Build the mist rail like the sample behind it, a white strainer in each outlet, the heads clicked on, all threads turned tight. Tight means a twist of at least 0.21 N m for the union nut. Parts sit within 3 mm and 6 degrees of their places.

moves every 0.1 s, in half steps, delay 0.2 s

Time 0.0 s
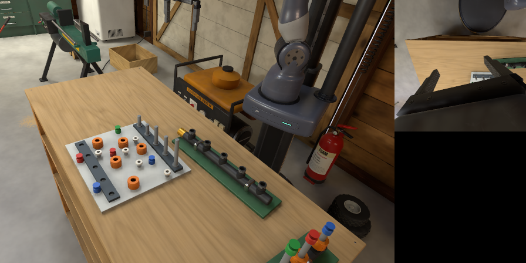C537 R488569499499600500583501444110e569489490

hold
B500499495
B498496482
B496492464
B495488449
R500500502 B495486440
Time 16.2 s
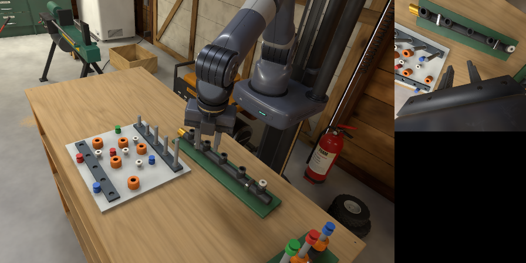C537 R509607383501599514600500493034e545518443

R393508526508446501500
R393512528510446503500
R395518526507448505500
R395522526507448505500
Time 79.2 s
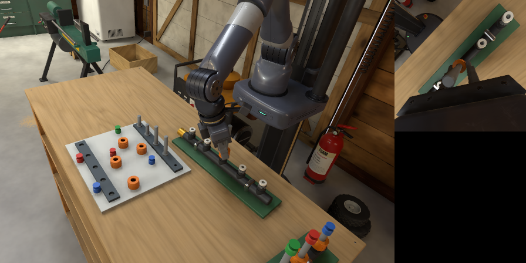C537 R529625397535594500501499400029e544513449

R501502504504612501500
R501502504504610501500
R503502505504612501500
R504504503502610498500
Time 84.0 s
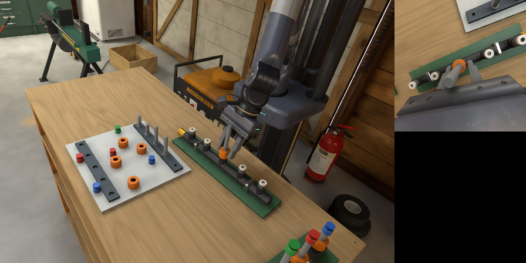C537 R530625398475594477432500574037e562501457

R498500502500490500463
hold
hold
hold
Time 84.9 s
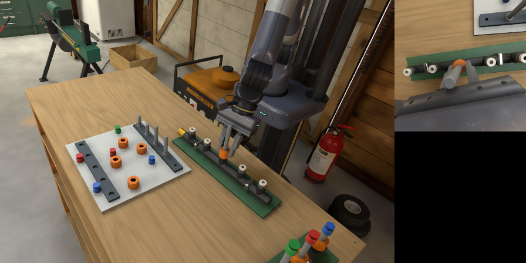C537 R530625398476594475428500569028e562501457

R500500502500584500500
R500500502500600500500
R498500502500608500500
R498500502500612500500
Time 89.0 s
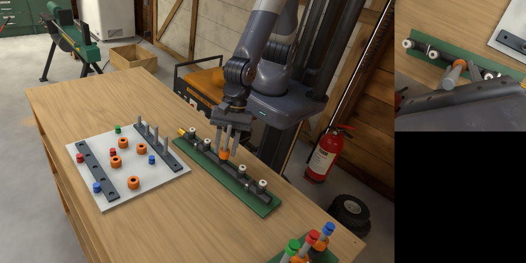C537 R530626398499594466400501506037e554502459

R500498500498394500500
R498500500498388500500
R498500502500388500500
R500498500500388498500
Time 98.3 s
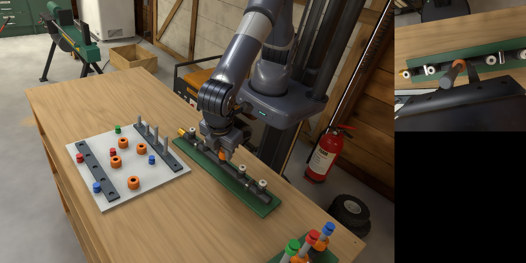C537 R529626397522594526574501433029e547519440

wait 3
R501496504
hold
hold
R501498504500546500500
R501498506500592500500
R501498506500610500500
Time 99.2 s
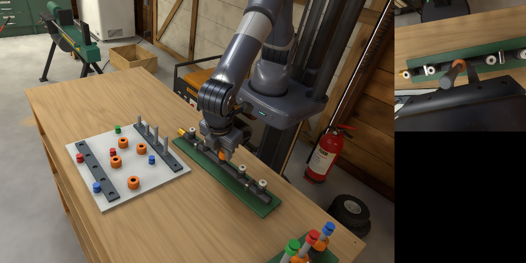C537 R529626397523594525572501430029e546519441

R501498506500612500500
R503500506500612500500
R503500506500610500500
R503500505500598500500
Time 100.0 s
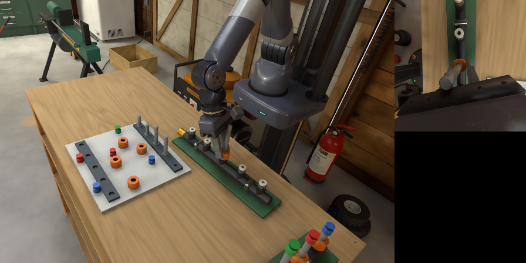C537 R529627398526594477435500424029e547507456

R501500506502554500500
R499500508502536498500
hold
hold
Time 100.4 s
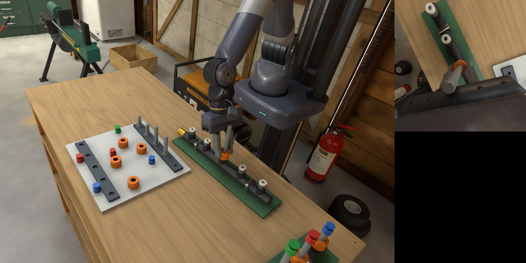C537 R529627397515594469411500454029e550504458

R501500508500516500500
R501500508500530500500
R501500506502534500500
R501500506502530500500
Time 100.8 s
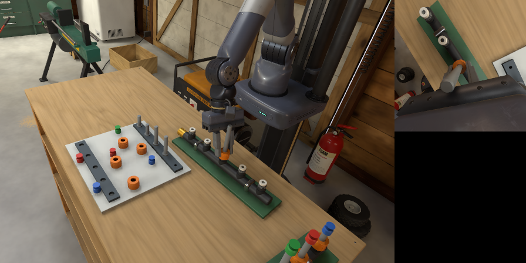C537 R529627398513594467407500463029e551504459

R501500504500520500500
hold
hold
R501500504500506498518
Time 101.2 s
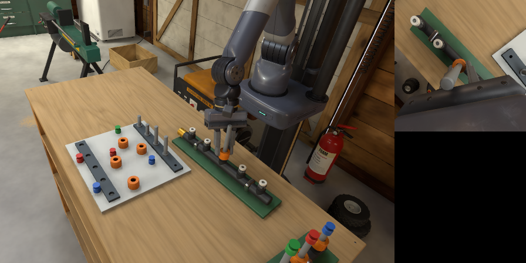C537 R529627398507594466403500478028e552503459

hold
R502498502500504500500
hold
R500496502
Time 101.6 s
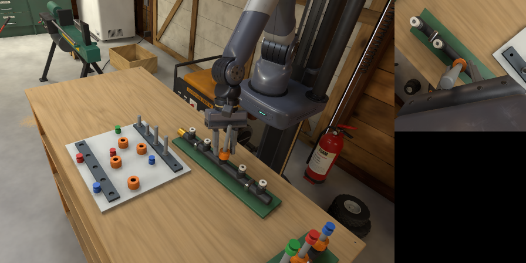C537 R530627398508594466402501480046e552503459

R500482502
R500462502
R500440500
R500424500
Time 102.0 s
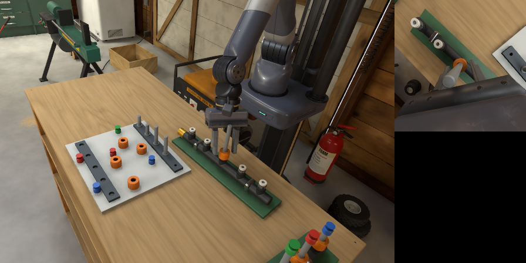C537 R530624398507594466402500480046e554501461

R500408502
R495402503502498500500
R476418515508492501500
R450440525512488502500
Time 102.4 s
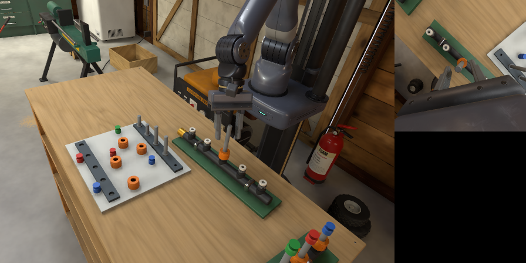C537 R530606398507594466402500480046e561494472

R429476535512486504500
R416508541514486504480
R409526544514486504500
R409534544514484504500
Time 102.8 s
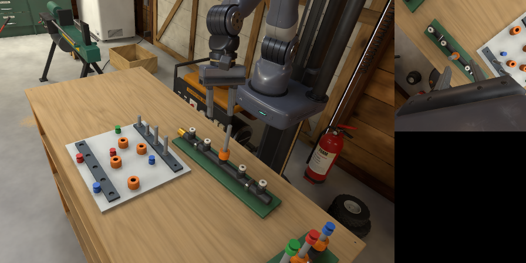C537 R518597404508597475404500472046e557495473

R413538545513484506500
R413542543513486506500
R415544543511486506500
R413548543511486508500
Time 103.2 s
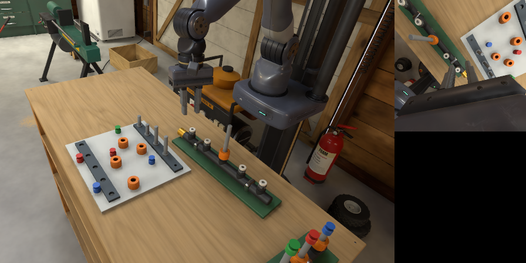C537 R498604414507599486408501461026e544501469

R416550541513486508500
R422550538513486508500
R435546531509488507500
R450538525505490505500
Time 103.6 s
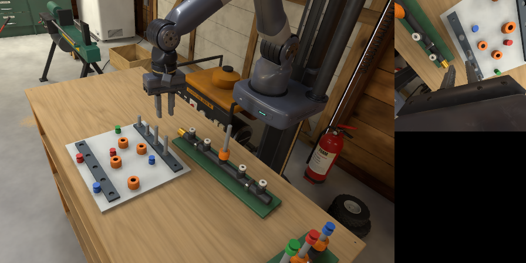C537 R479615422503600496413501451026e532510466

R470526516
R485516508502500502500
R495506503
hold
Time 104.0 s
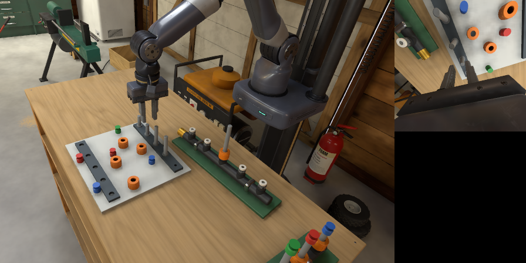C537 R470623427501600500416501446026e526515465

R502498502
hold
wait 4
R502510502
R500522502
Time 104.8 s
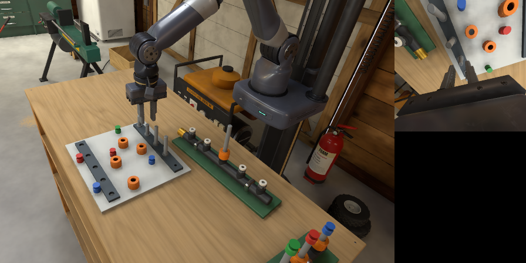C537 R469623427500600500415500447026e526515465

R500530502
R500532502
R502528502
R502522502
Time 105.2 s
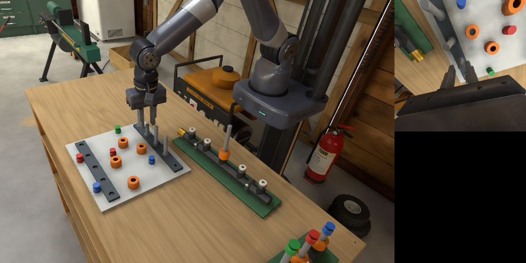C537 R469629427501600500415501447026e523518464

R502512502
R502506502
hold
hold
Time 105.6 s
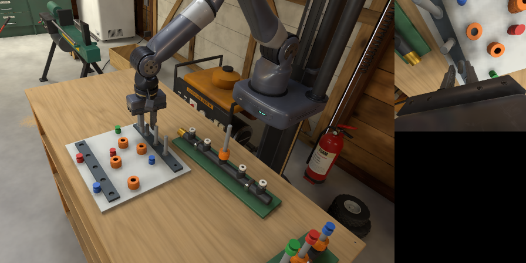C537 R469633427501600500415501447026e522520463

R500498500500500500494
hold
R502498502500500500494
R502498502
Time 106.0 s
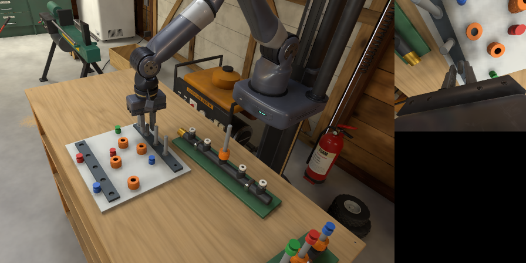C537 R469633427501600500415501447020e522520463

R502498502500500502494
hold
R502498502500500500496
hold
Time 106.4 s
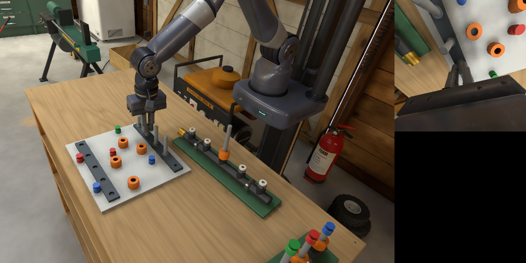C537 R469633427500600500415500447011e522519463

R502498502500500500497
R502500502500500500497
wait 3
R502498502500500500497
R502498502500500500497
R502498502500500500497
R502498502500500500497
R502488502500498500497
R502470502500496498500
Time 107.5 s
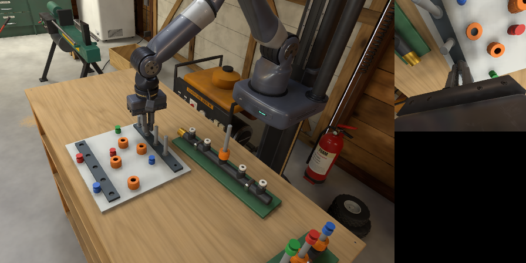C537 R469633427500600500415500447011e522519463

R504448499500490500500
R511428493500480500500
R524414485500472500500
R538410477500468500500
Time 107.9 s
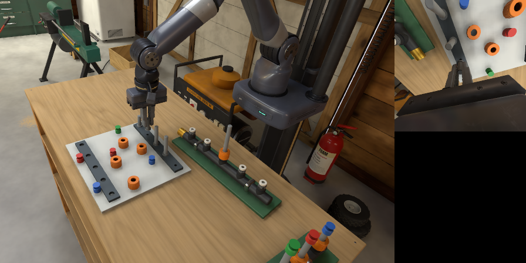C537 R470623427500600500420500440011e527514465

R551412469500466498500
R564420460500464498500
R573430454500464500497
R578444450500466500500
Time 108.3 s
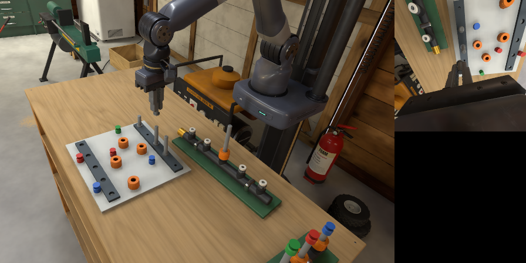C537 R481604419500600500438500421011e538505467

R584454447498466498500
R586464447498466498500
R589472444500464500500
R589482442500466500500
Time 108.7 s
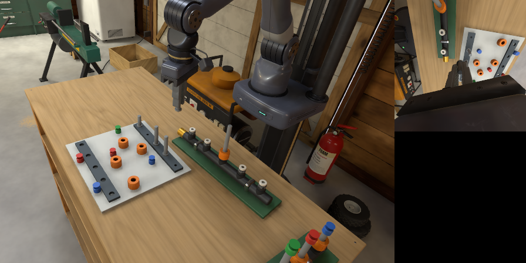C537 R499594408500600500461500408011e549500466

R593494442500466498500
R591504444500466498500
R591514444498464500497
R589524444498466500497
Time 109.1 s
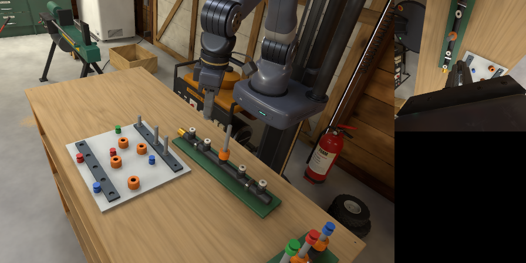C537 R518592395500600501486501401011e557500461

R586534447500466498497
R582544447500464498497
R575554452498466500497
R573564456498466500500
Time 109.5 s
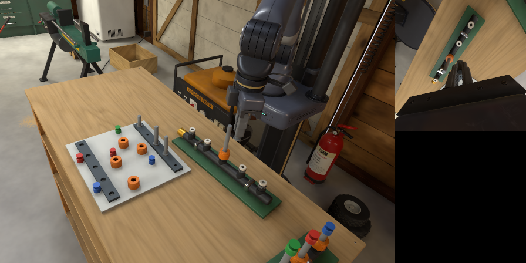C537 R537600382500600501513501401011e563503453

R562564462498470500497
R546556472498476498497
R531544482500484498497
R517526490500494500497
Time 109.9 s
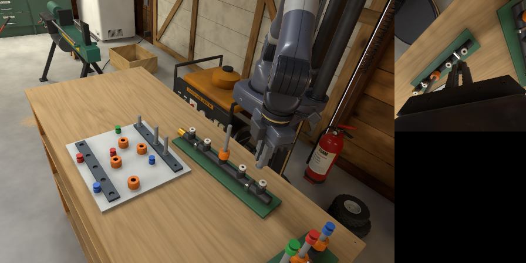C537 R551613373500600501535501406011e567510443

R508512497498498500497
R502502500498500500500
hold
hold
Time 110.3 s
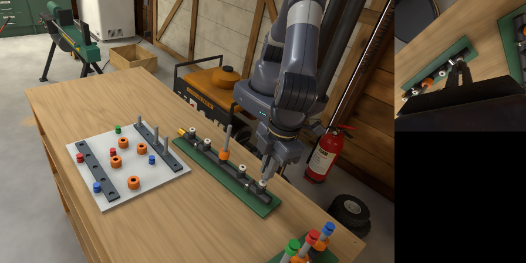C537 R553617372500600500538500407011e567512440

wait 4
R499498504500500500497
R499498504500500500497
R502500502500500500497
R502502502
R502504502
R501510504
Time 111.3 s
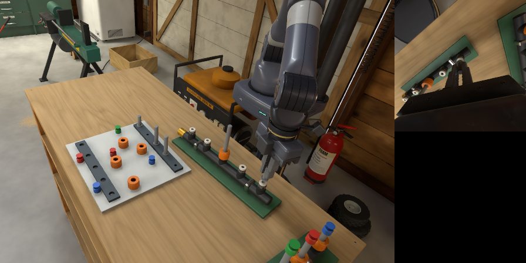C537 R554618372500600500538500407011e568512440

R501512504
R500508502
R500502502
hold
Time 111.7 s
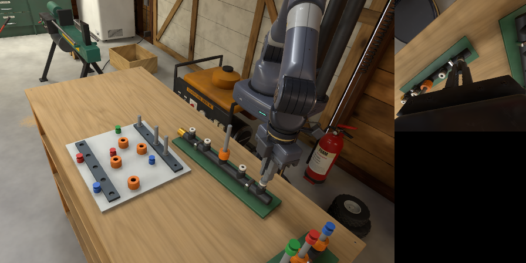C537 R554620372500600501538501407011e567512439

R500498502500500500497
R500498502500500500497
R500498502498500500497
R500498502498500500497
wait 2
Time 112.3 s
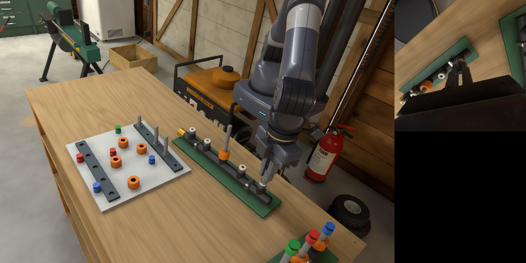C537 R554620372500600500538500407011e567512440

R501498504500500500515
hold
hold
hold
R500490502
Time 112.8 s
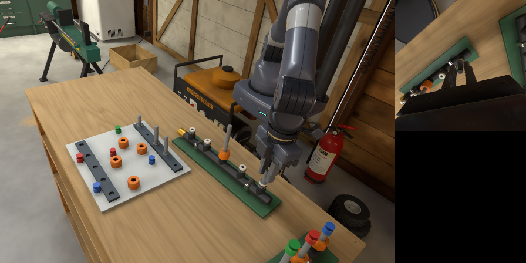C537 R554620372500600500538500407026e567512440

R500472502
R494456503500492500500
R481446505500476500500
R460452509500460500520
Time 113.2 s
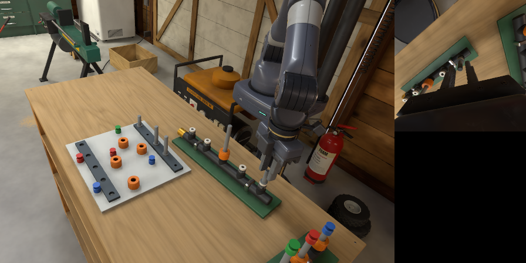C537 R553615372500600500540500408026e568510442

R438470514500448500500
R421488517500442500500
R415498517500442500500
R415506518500440500500
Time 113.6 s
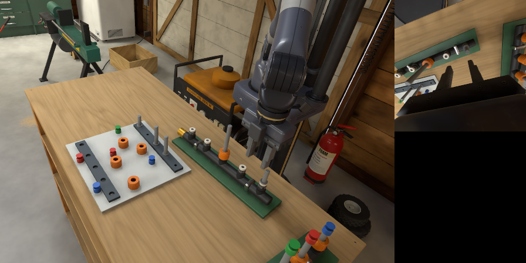C537 R541608375500600500570500428046e563508445

R417510519500440500500
R417512519500440500500
R417514519500442500500
R417516519500442500500
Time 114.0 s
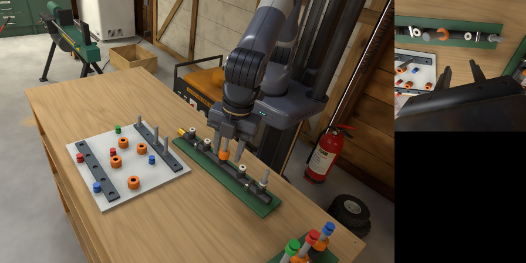C537 R522610378500600500594500466046e554511445

R417516519500440500500
R419516517498440500500
R419518517498440500500
R419520517500440502500
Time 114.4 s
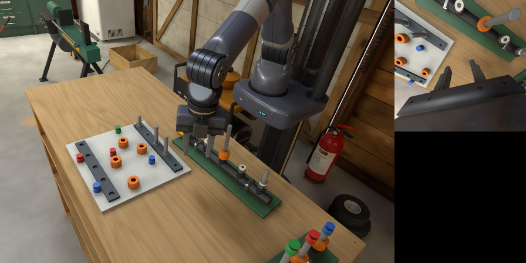C537 R504614381500600500600500509046e544516445

R419520517500440502500
R419520519500440500500
R419522519498442500500
R419522517498442500500
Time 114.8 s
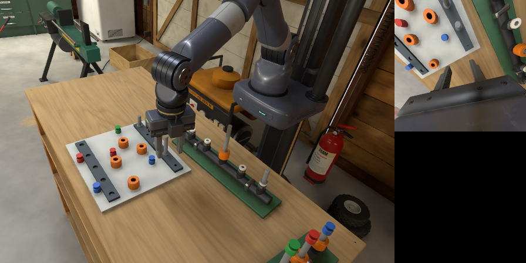C537 R486619385500600501585500552046e534524444

R419522517500440502500
R421522517500440502500
R421522517498440500500
R425522516498446500500
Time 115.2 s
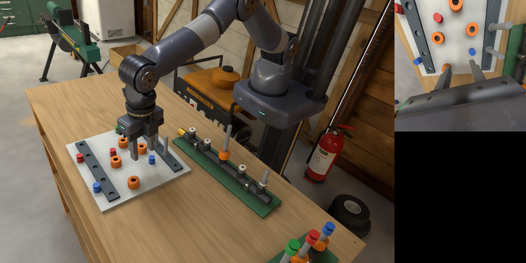C537 R468624388500600500555500584046e524535445

R438520514500458500500
R454514512500472502500
R471508508500486502500
R483502504
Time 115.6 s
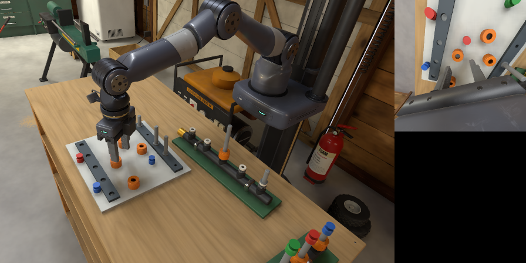C537 R454628391500600500525500597046e516547445

hold
hold
hold
hold
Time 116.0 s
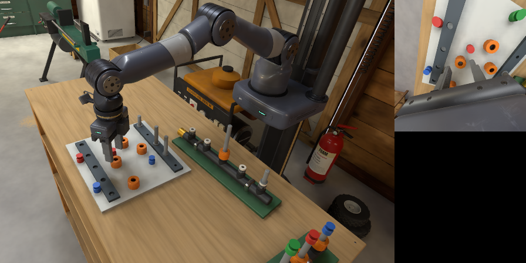C537 R452629391500600500523500597046e514550445

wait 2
R502508502
R504518503
R504526501
R502526500
R502524502
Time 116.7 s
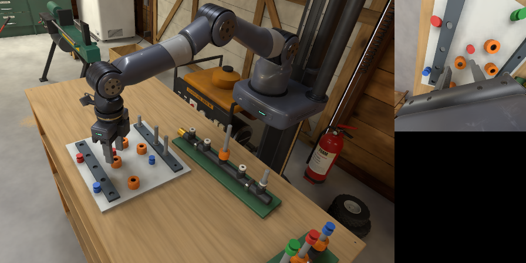C537 R452632392500600500523500597046e514551445

R502516502
R502510502
R500506502
hold
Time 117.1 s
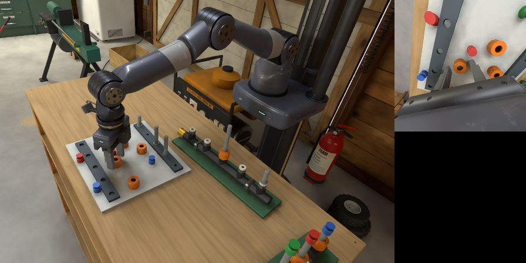C537 R453636391500600500523500597046e514553444

hold
R502496502500500500460
R502498502500500500460
R502498502500500500460
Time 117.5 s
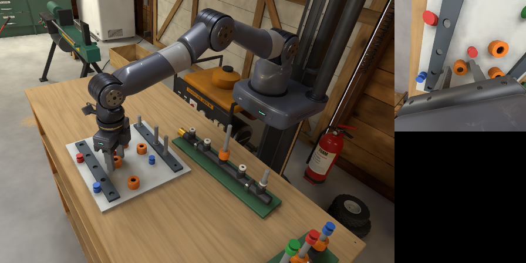C537 R453637391500600500523500597046e514553444

R502498502500500500464
hold
R500498500
hold
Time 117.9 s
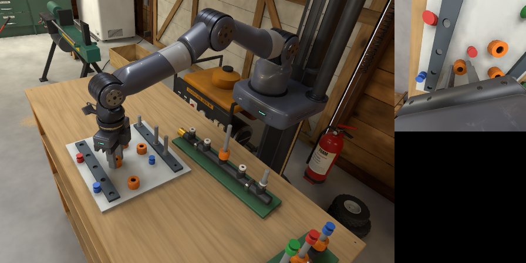C537 R453637392500600500523500597028e514553444

hold
hold
R504480503498496500500
R510462499498490500500
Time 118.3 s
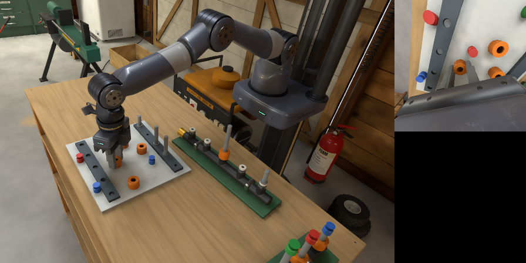C537 R453637391500600500523500597028e514554444

R531450496500482500500
R554448491500472500500
R574448488500466500500
R587452486500464500500
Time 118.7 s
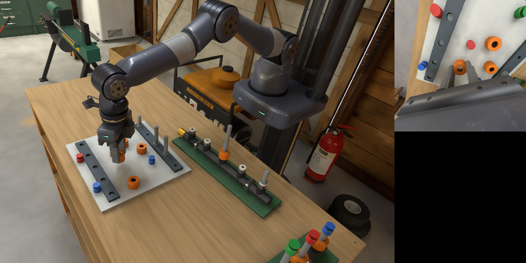C537 R459628390500600500510500600028e518543445

R595456483500462500500
R597460485500462498500
R597466485500462498500
R595468485500462498500
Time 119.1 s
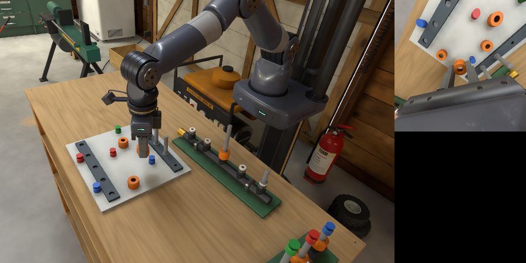C537 R479619386500600500482500598028e530527445

R595470483500462500500
R599472483500462500500
R599476483500462498500
R599478483500462498500
